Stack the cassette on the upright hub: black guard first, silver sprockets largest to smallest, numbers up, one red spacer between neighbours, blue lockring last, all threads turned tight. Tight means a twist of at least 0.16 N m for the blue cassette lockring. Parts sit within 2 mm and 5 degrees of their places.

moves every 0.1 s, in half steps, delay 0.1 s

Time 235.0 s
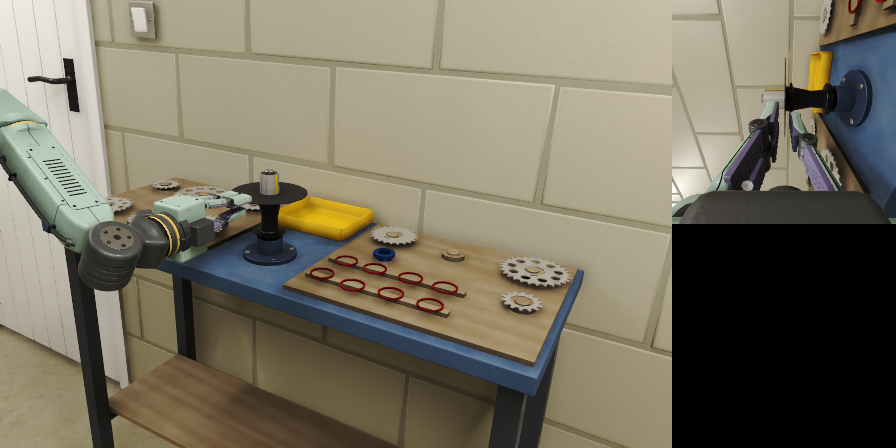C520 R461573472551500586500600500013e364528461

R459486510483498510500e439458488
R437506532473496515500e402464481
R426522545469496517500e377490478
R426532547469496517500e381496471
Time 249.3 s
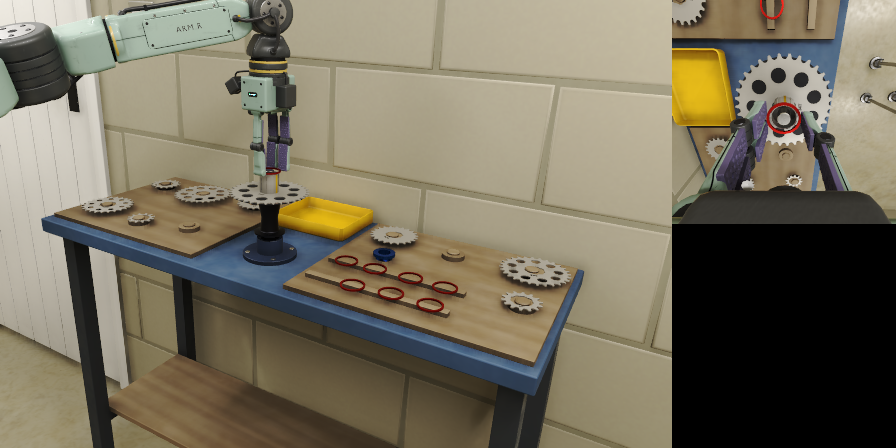C520 R473560493500600500449500414040e394517453

R500526500
R500526500
R500526500
R500526500
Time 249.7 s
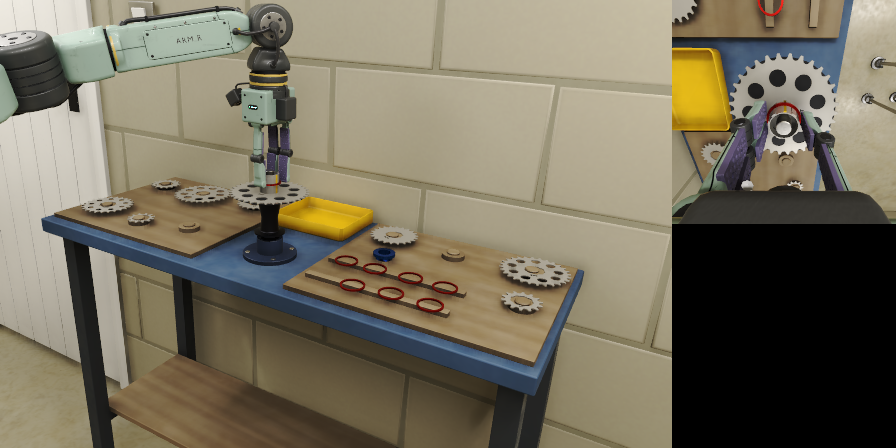C520 R473565493500600500449500414040e393520455

hold
R500504500
hold
hold
R500500500500500500510
R500500500500500500509
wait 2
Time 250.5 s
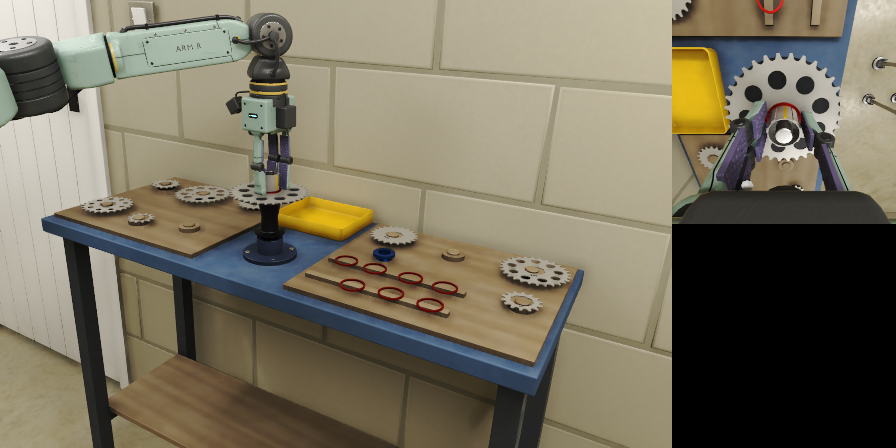C520 R473568493500600500449500414040e392522455

hold
hold
hold
hold
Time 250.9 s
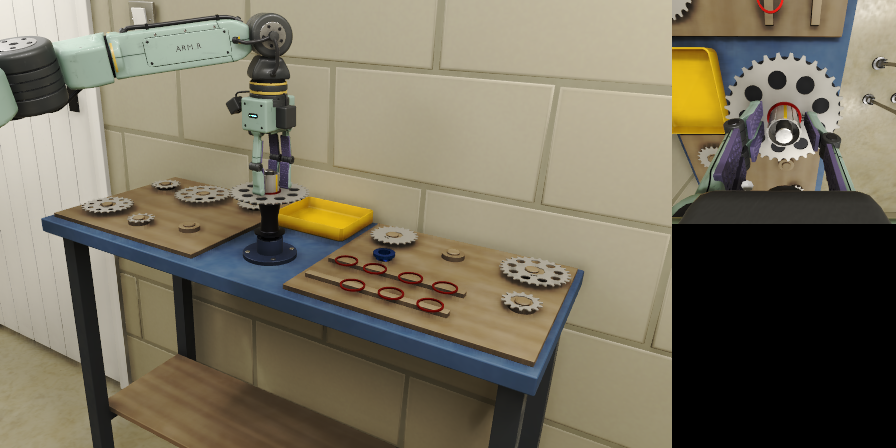C520 R473568493500600500449500414049e392522455

R500488500
R500468500
R489450509506500497469e489468495
R471448529515496492500e456462502
R451462551523494490500e427470511
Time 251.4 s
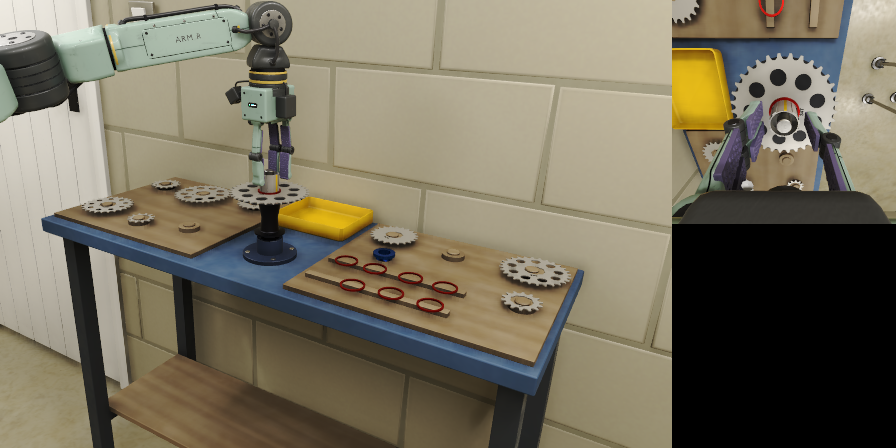C520 R473562493501600502449502414048e392518455

R438490566525494488500e409488517
R433516571525494488500e401500516
R433532571525496486500e401510514
R434538567525496488500e406516509
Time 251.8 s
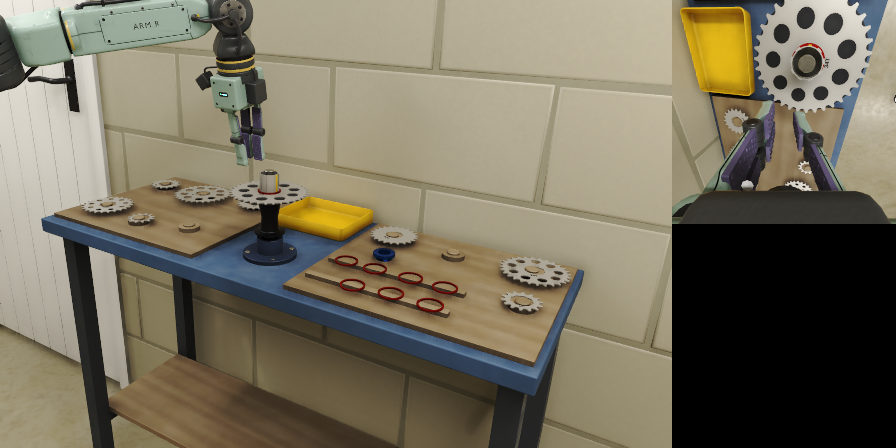C520 R460559506509598520454522414018e374515457

R434540567525494488500e412522506
R434544567525494488500e414526502
R434544567525494488500e419524498
R434546567525494488500e423530495
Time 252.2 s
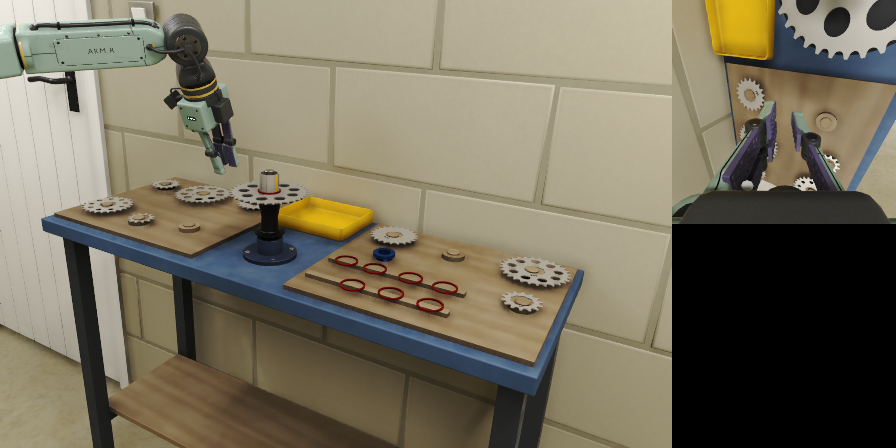C520 R446567520516591538460541418018e355519458

R434544569525496486500e427532493
R434544569525496488500e429534489
R434542565525494488500e439536490
R440542560525494488500e445542489
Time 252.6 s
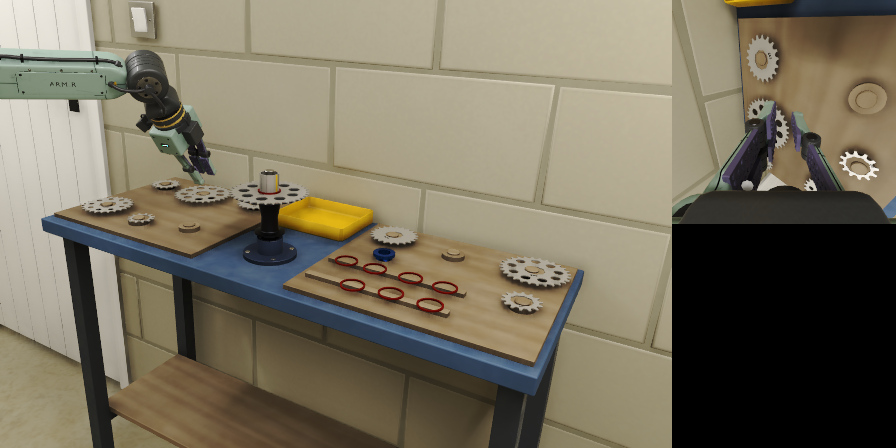C520 R432577535522581555467559426018e339526457

R447540557527494487500e451544489
R460540546521496490500
R481534530
R493524515
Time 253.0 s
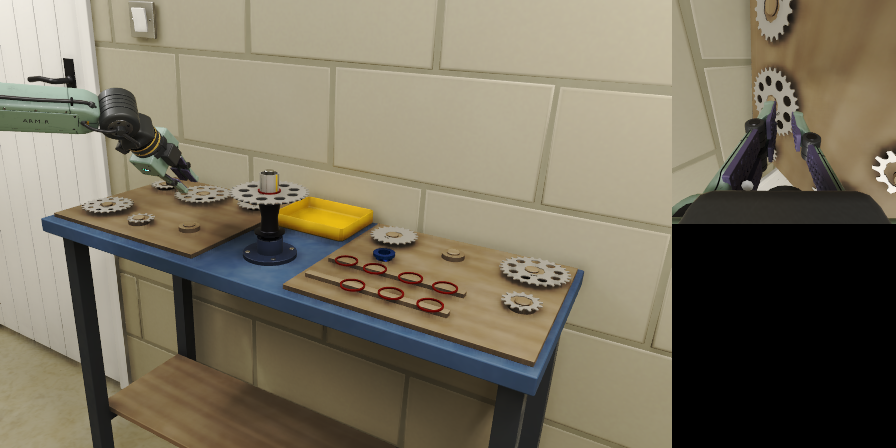C520 R420586547527568568475573437018e329535455

hold
hold
R500500500
hold
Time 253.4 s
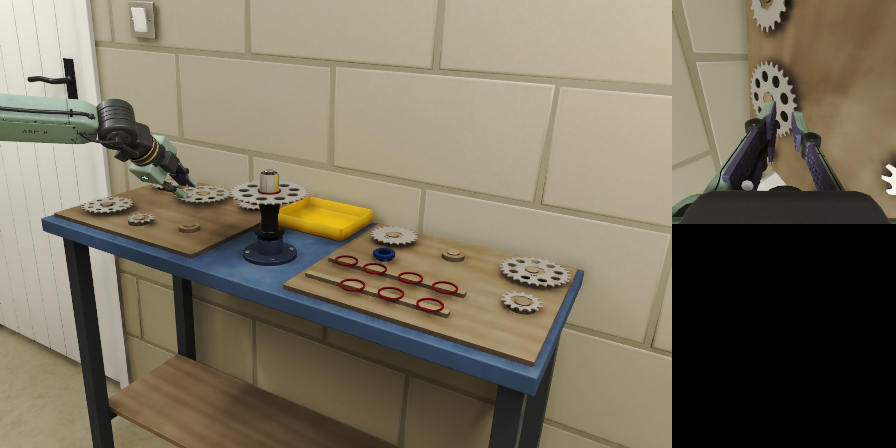C520 R419589548527567569476574437018e329537455

R500512502
R502528504500498500500
R503534506
R503524508
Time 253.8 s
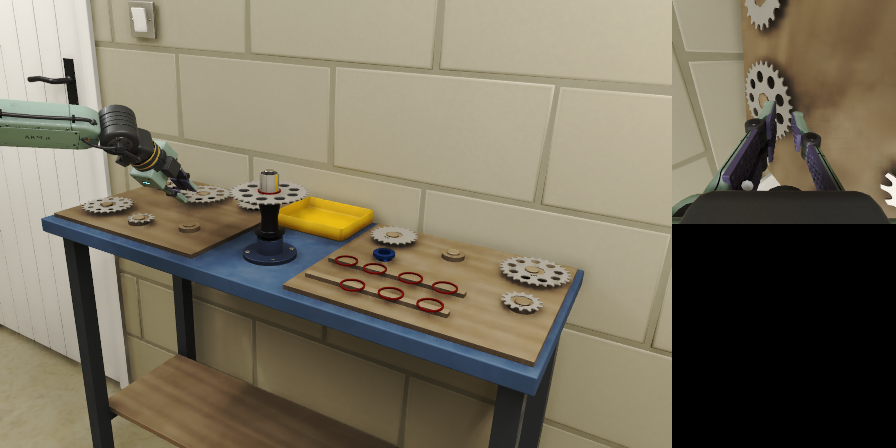C520 R420592549526567569476574437018e330539455

R503510512
R508502519
R508500519510500497500
R503500512523500492500
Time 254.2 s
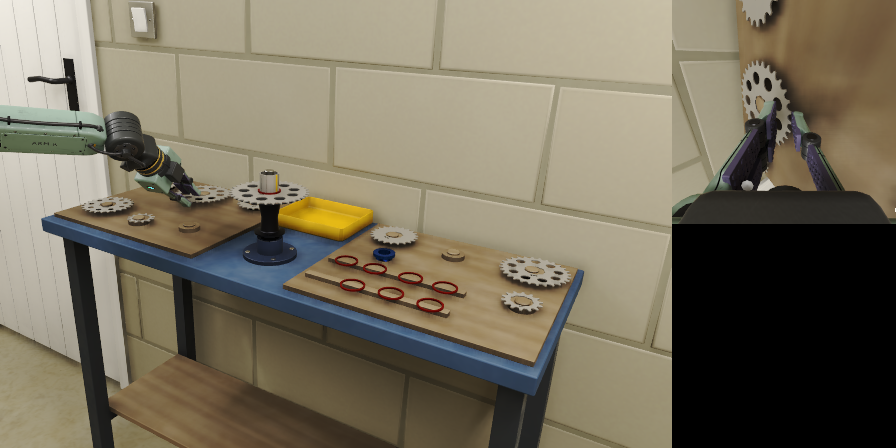C520 R421594552526567570476575438018e332541456

R498500502533500487500
R500500500537500484500e470568485
R505500506531500487500
R510500517519500492500
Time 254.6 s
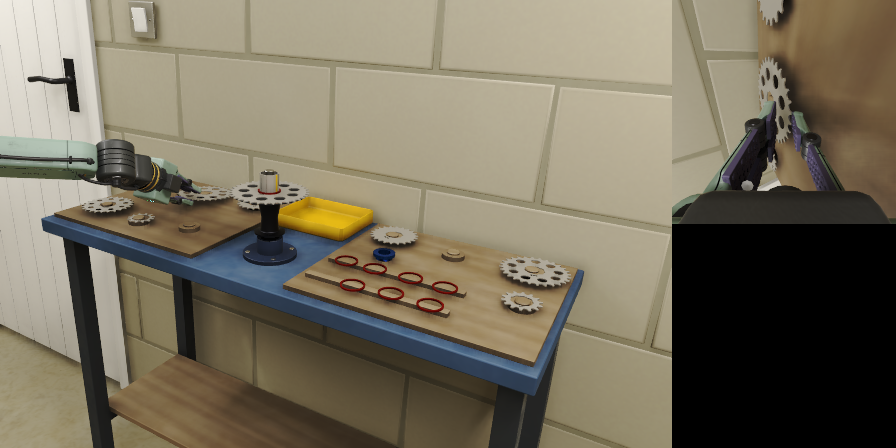C520 R421595553531546583484589457018e327551454

R508496521514500495500
R505490512517500492500
R500488504519500492482
R498486502514500495500
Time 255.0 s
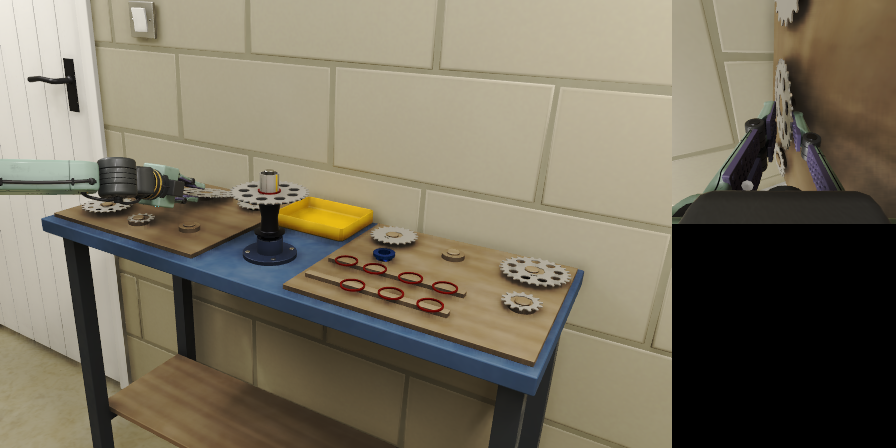C520 R422593556533534588488594468018e327560453

R500484504
R502482504
R502476502
R502472500502500500500
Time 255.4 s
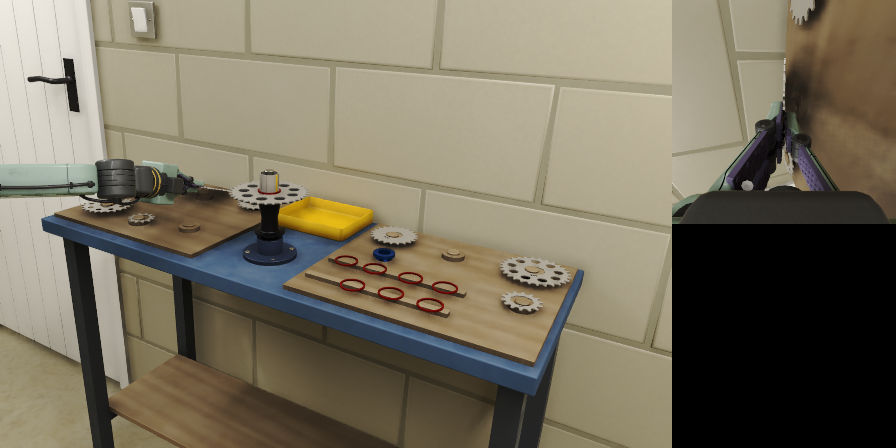C520 R422590557534530589489595472002e327563452

R500462498506500497500
R498450496514500495500e492498497
R495442494516500494500
R495440492514500495500
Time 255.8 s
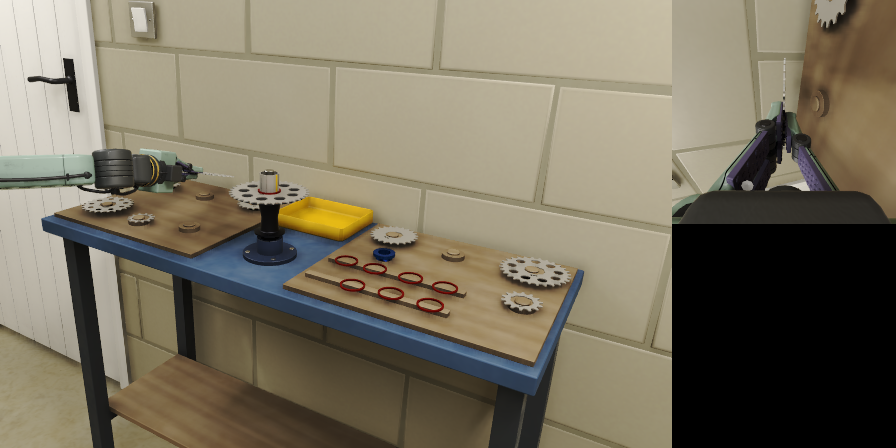C520 R422581556534524591492597478001e326560452

R488436481514500495500
R478428462516500494500
R467426447517500492500
R462428441519500492500e446506465
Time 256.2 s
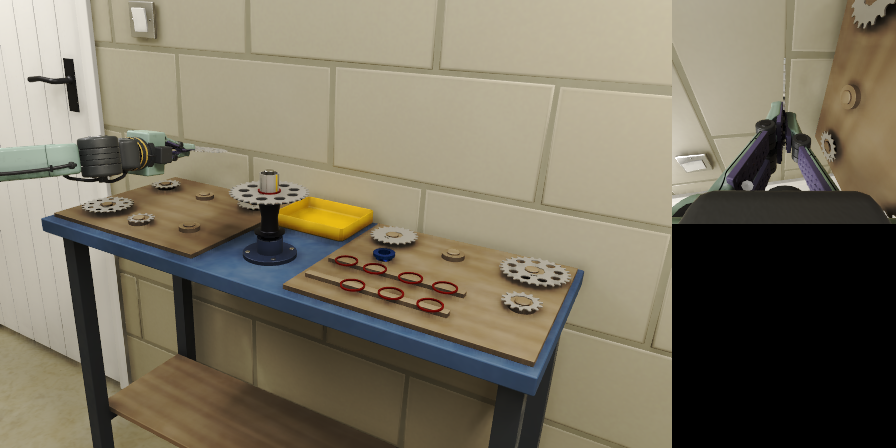C520 R419567550535513593495599487001e320560449

R467438447518500494500
R474450458516500494500
R483468473510500495500
R493488489506500497500
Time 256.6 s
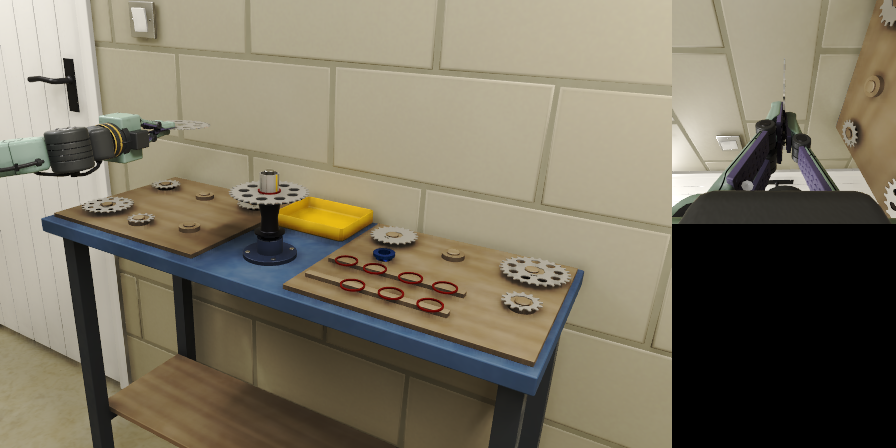C520 R412555540535501594500600499001e311561443

hold
hold
hold
B500499500
B499495500
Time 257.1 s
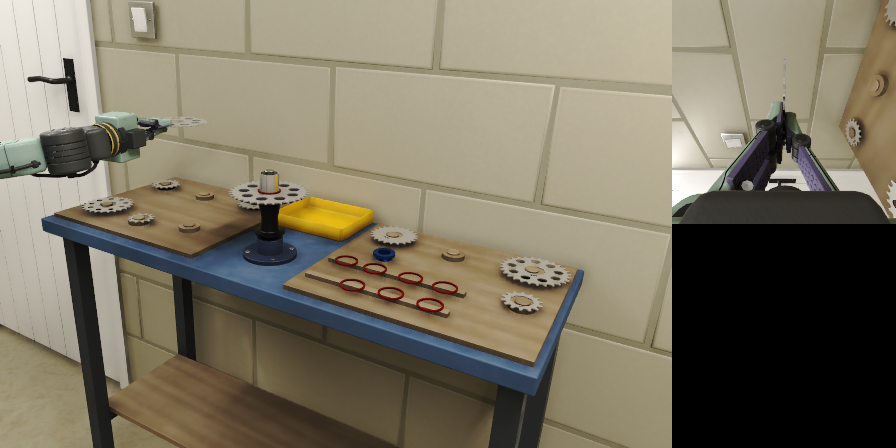C520 R412554539535500594500600500001e310562442

B497491500
B494486500
B492481500
B491476500
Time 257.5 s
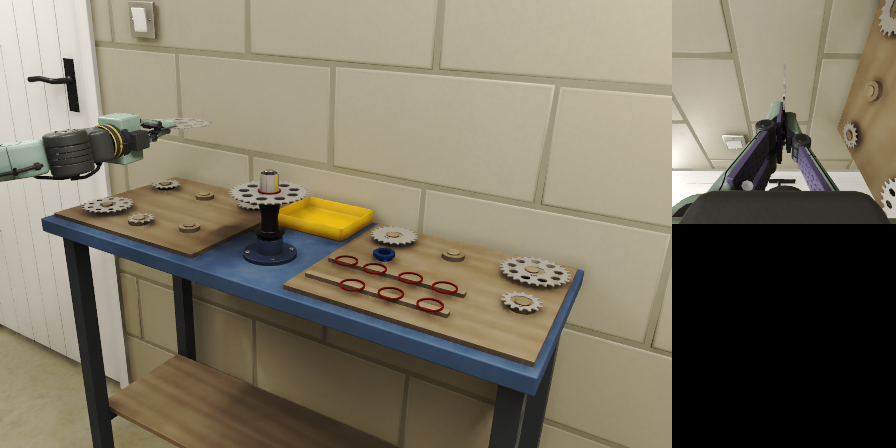C520 R415554535535500594500600500001e312562439

B490472500
B488468499
B486466499
B485463500
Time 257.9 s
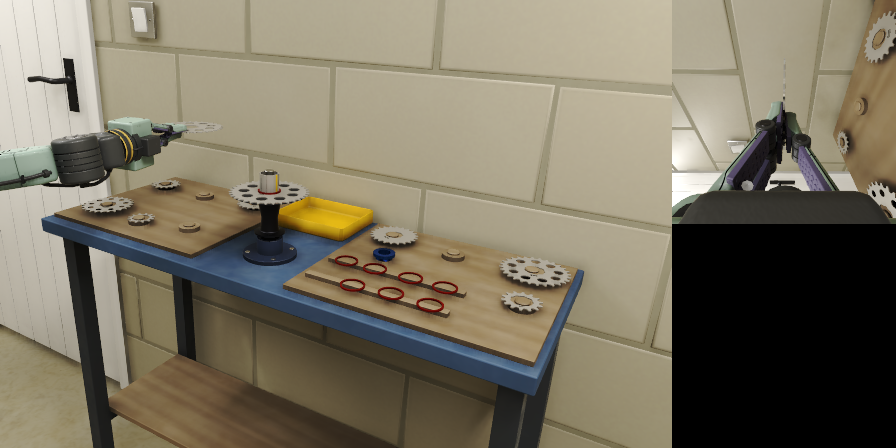C520 R424554525535500594500600500001e320562429

B484460500
B484457500
B484457500
B483456500
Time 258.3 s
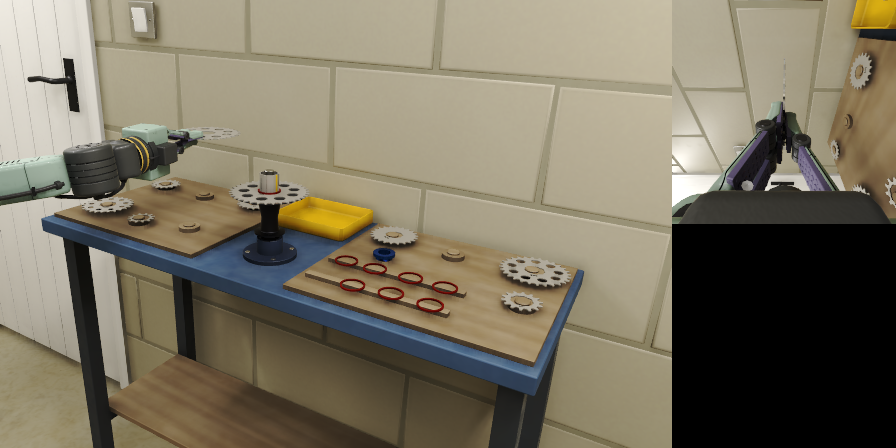C520 R435554510535500594500600500001e331562415

B482456499
B483456499
B484458500
B485460500
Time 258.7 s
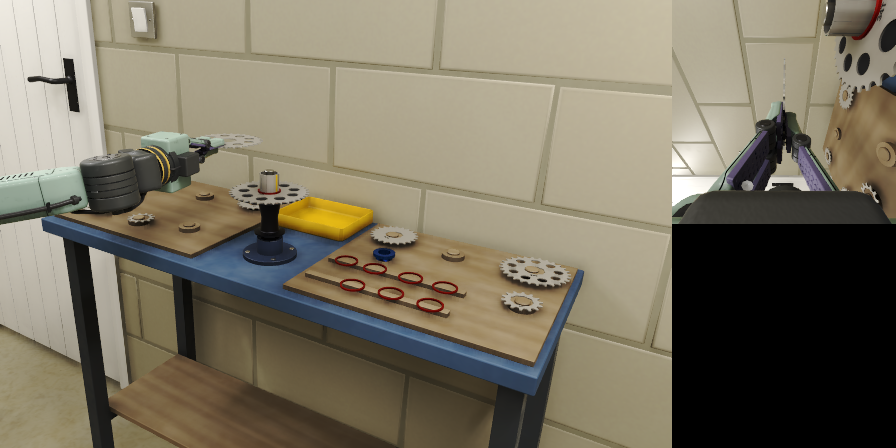C520 R448554494535500594500600500001e344562399

B485462500
B486465500
B487468500
B489470500
